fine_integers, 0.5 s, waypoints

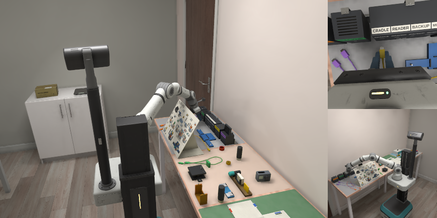R 554 -582 57, 0 -39 -92, -100 -2 0, 14. Base. Camera -1119 50 900, 90 -18 -39, -21 -98 -3
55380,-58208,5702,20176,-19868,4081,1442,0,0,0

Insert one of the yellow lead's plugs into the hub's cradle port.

55493,-58174,5011,19837,-19560,4633,0,4,0,-1
